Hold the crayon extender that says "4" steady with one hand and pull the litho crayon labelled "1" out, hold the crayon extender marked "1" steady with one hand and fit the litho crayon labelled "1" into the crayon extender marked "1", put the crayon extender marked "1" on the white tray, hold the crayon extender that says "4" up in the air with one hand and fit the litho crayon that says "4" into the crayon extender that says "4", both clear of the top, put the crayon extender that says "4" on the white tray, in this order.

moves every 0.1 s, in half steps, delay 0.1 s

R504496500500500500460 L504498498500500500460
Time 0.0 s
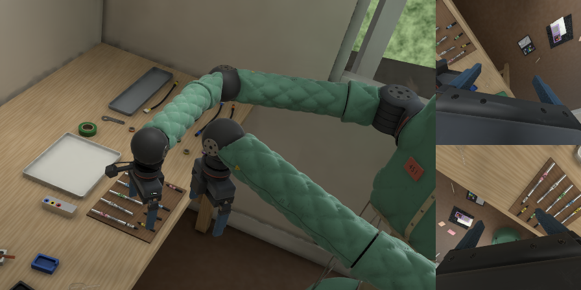C537 R498739478500600500453500589110e549699593 L534705449500600500547500412110e640665380

R496498506500506498460 L500500500502494500460
R485500513498514496460 L494508504504484500460
R463502532498530492500 L484522507510466498460
R436506553497550484460 L472538511518444497460
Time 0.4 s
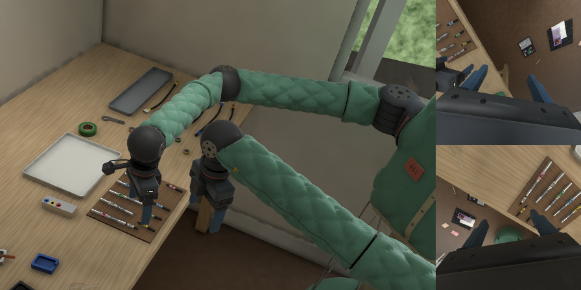C537 R495740480502600499460502591079e549699594 L533706450500600502553502415074e639666380

R415508568499564478460 L463548512522430495463e479552515
R409510572501570476500 L461550516522424493500e477550519
R415518568503568478500 L461546516522424489500e475554523
R421536565505564480500 L463546516525424487500e475558523
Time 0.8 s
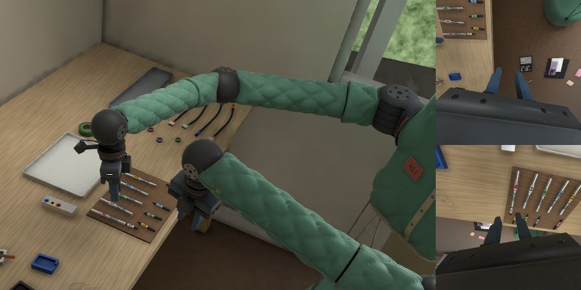C537 R477742494517598495504505600030e550701595 L525717452500599517587508452030e637673381

R442554550505548484500 L461548514525424483500e471556529
R469566527502526490500 L461550514523426479500e475556531
R490552512502510498500 L461550514523428477500e469554533
R500522502 L461548516523430475500e472552537
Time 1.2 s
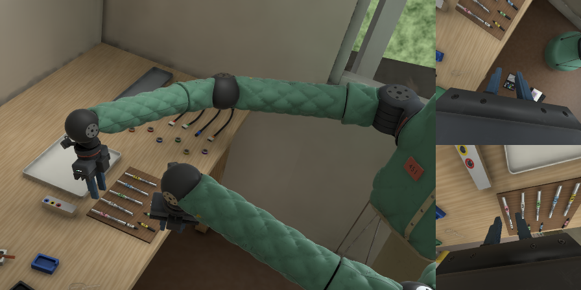C537 R467754503525596491533500594030e550705591 L517728456500594534600498505030e633683385

L461550514523430471500
L465562515523432469500
L471568513519444473500
L480564507513464483500
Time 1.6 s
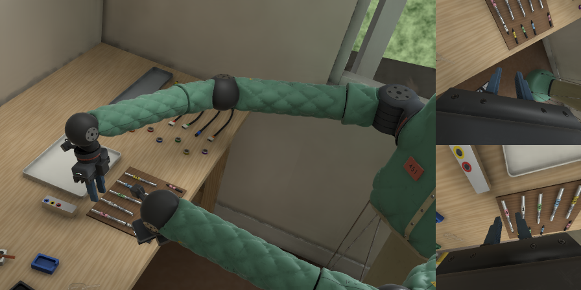C537 R467756503524597491533500594030e550706592 L508740459499587549583473549030e629693389

L490546504506480490500
R504496500
L504498500
hold
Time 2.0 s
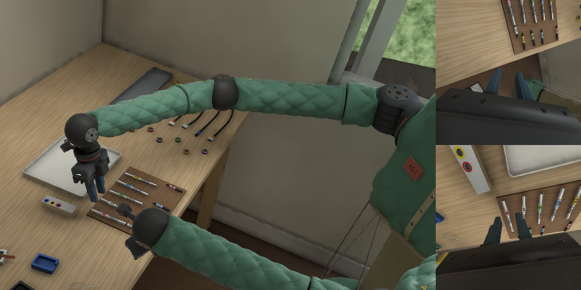C537 R467756503524597492533500594030e550706592 L506748459499585552574466558030e628700392

hold
hold
hold
hold
R504494498 L504494500
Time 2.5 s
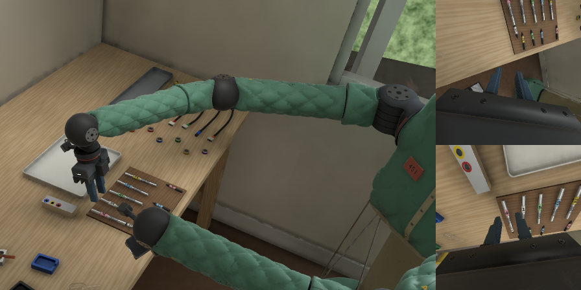C537 R467756503524597492533500594030e550706592 L506748459499585552574466558030e628700392

R506492498 L506492498
R506492498
hold
hold
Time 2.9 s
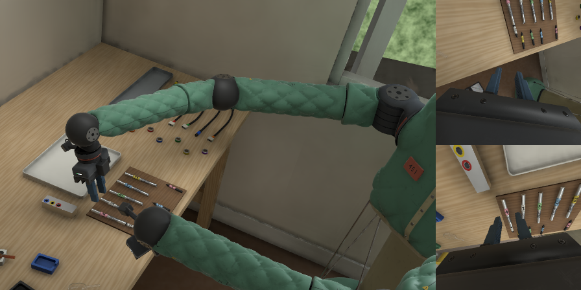C537 R467755503524597492533500594030e550706592 L506747459499585552574466558030e629699391

hold
R500522494
R496546490
R498558490500500498500
R500550496
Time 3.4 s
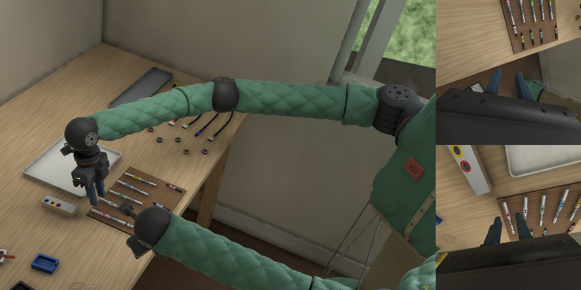C537 R466760502524597492533500594030e550708590 L506747459499585552574466558030e629699391

R504538500e501520468
R504522500e499510470
R502506500 Le487502519
hold
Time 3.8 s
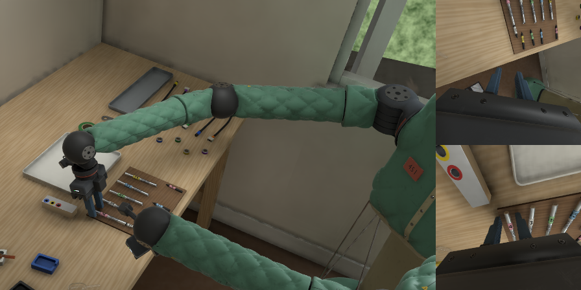C537 R466769501525596491533500594030e550712589 L506748459499585552574466558030e629700391

hold
hold
hold
R504496500500500502470
hold
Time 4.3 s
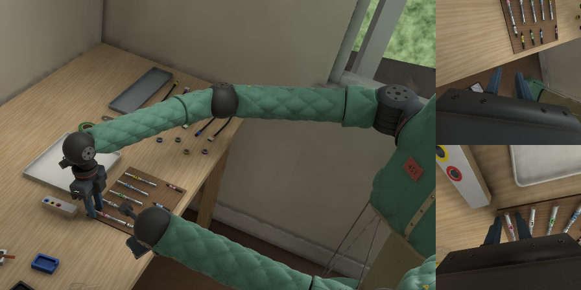C537 R466770501525596491533500594030e550712588 L506748459499585552574466558030e629698391

R502496500500500500500
R502496498
R504492498 L502496500
R504472498500502500500 L494492508
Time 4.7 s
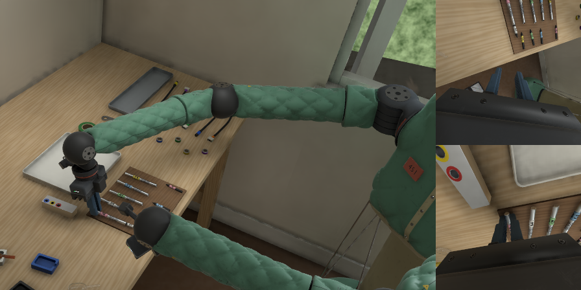C537 R466770501525596491533500594009e550712588 L506747459499585552574466558030e629698391

R508448498498508502500 L481484519
R520430493496526508500 L458476540502500500500
R533424487492546512500 L444474556
R543430482483560513500e511504567 L452486556
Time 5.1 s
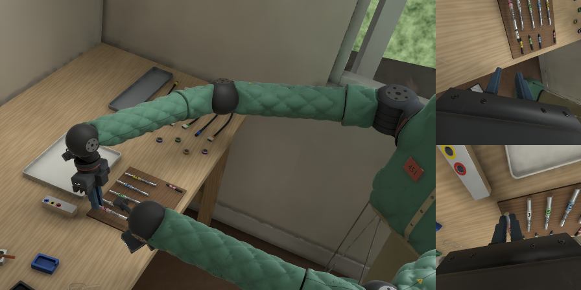C537 R467762501522597488541502591009e551709593 L501745463499585553574466557030e624698398

R545444480480564511500e515506569 L470498539
R539460480482554507500 L487502517
R527474483488534503500
R514486491494516502500
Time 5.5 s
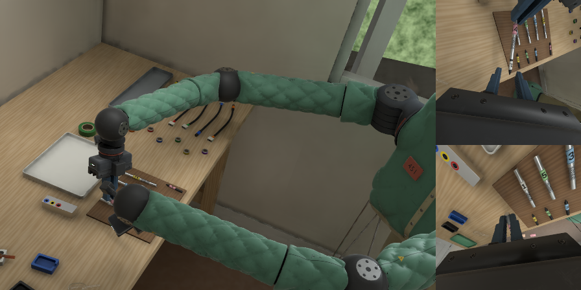C537 R475750497505596472573516566009e554709610 L494744472499585553574465557030e618697409

R504494500498506500500
hold
hold
hold
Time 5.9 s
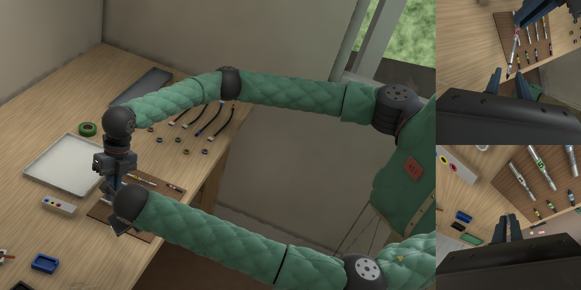C537 R476749497503595469578518560009e555709613 L493745472499585553574465557030e618697410

hold
R504496496 L504496496
hold
R502496496
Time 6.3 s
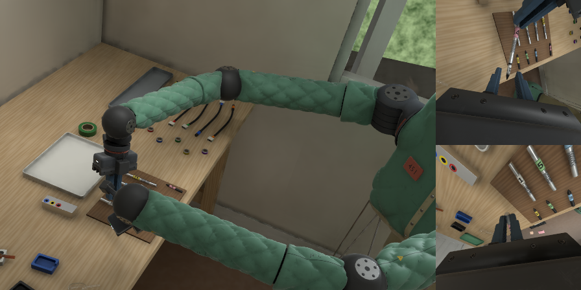C537 R477749497503595469578518560009e555709613 L493744472499585553574466557030e618697410

R502496496 L504496500
hold
hold
R504496500
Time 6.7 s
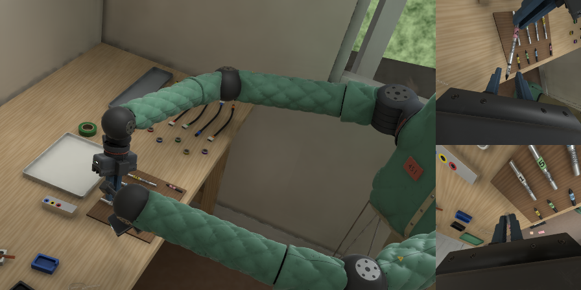C537 R477749496503595469578518560009e554710612 L493745472499585553574465557030e618697410

hold
L504498502
L504504504
L504512508
L503522514498500498500
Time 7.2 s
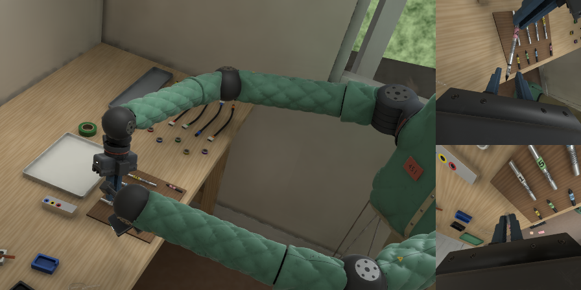C537 R477749496503595469578518560009e555710612 L493745473499585553574466557030e618697410

L503524516
L505518512
L506508504
L504500500
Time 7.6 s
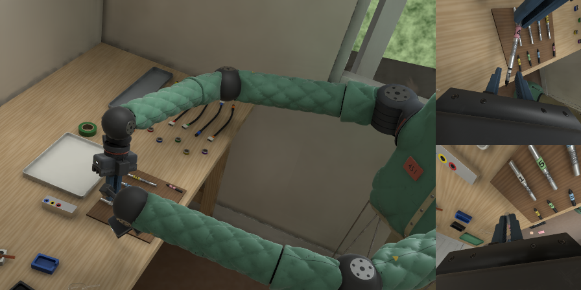C537 R477749496503595469578518560009e555710612 L494750475500585552574465558030e617700412

hold
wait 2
L504496500500500500470
hold
hold
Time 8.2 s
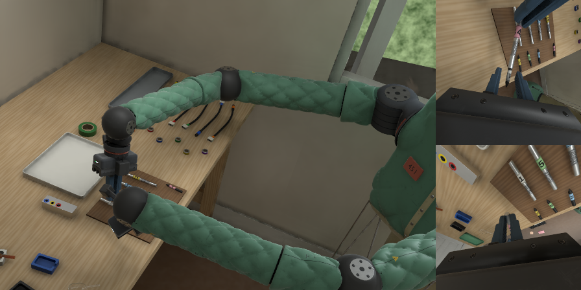C537 R477749496503595469578518560009e555710612 L493751476500585552574465557030e617700412

hold
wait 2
L504496498
L506496494
L512496489e495500512
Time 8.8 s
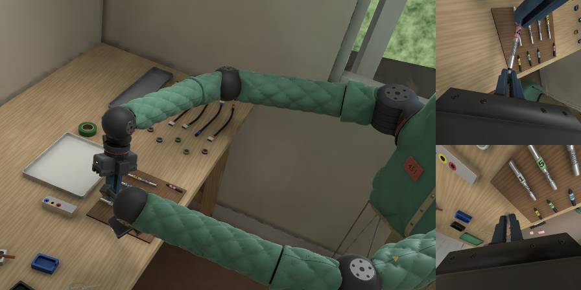C537 R477749496503595469578518560009e555710612 L494750476500585552574465557007e617700412

L519496479e498502502
L521496471
L523496471500500500500
R500498502502496500500 L525494469
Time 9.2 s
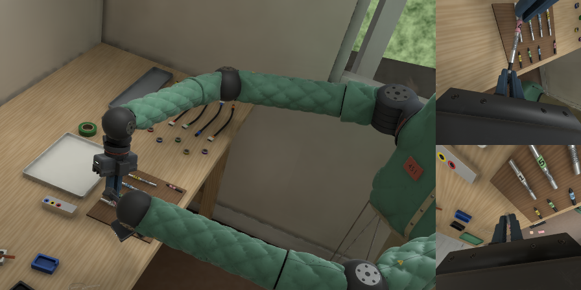C537 R477749496503595469578518560009e555710612 L496750472500585552574465557007e619699407

R496504502504490500500 L529492467
R486516507508474498500 L536488457
R473528513514456495500 L542484450502500502500
R463538518518444491500 L536484453e521502467
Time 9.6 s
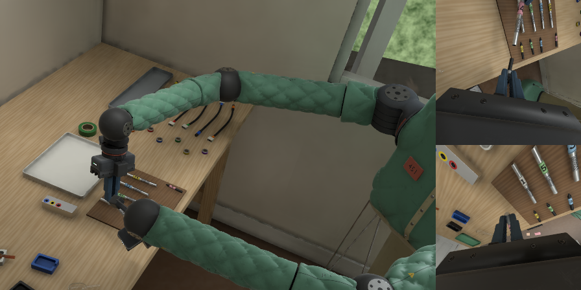C537 R475751497506596472572515567009e554710609 L501750466499585552574465558007e624700399

R463542516516440489500 L521490475
R469542517512448489500 L506494496
R479540513508464492500
R492538508504482496500 L502496502
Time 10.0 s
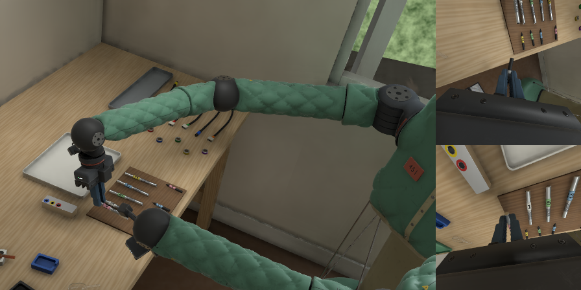C537 R467760500522597487541503591009e551709593 L506748460499585553574466557007e628699392

R500534502 L504494500
R504528500
R502516500500500502500e497508468
R502508500
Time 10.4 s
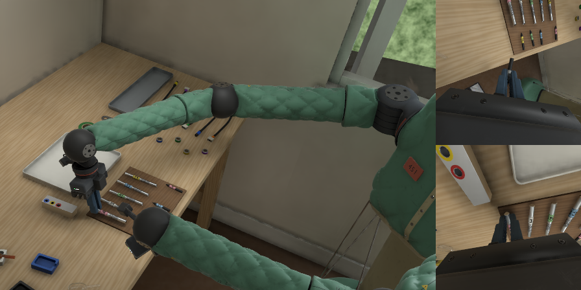C537 R466768501524597491534500594009e551712589 L506748460499585553574466558007e629699392

L504498500
R504496498500500500500
hold
L502496498
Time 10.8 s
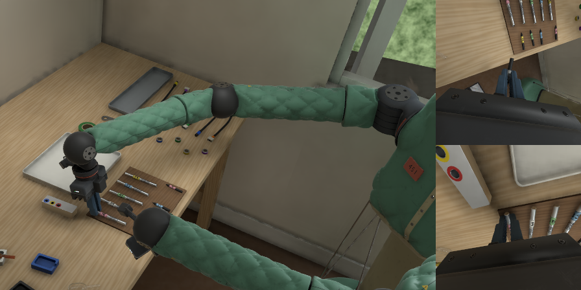C537 R466770501524597491534500594009e550712589 L506748460499585553574466557007e629699391

R502496500
R502496500500500500520 L502496500
hold
hold
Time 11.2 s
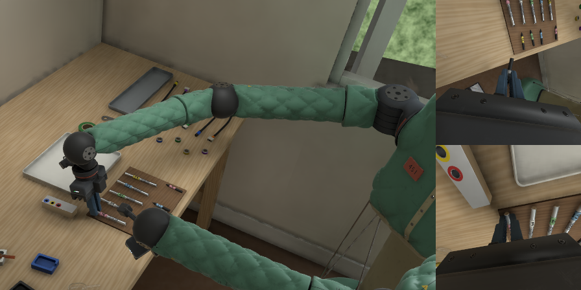C537 R466770501524597491534500594009e550712589 L506748460499585553574466557007e628699392

hold
R504492500
R504478500
R504460502
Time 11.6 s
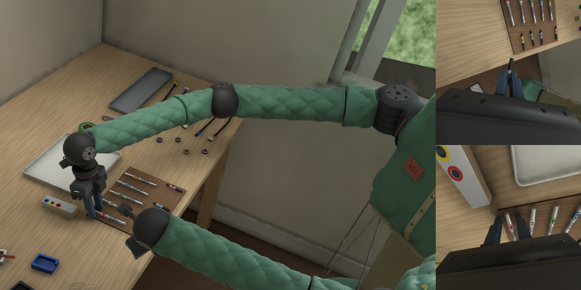C537 R466770501524597491534500594029e550712589 L506748460499585553574466557007e628699392

R509444518500504500500
R516440537500506500500
R522458555500510500500
R523482561500512500500
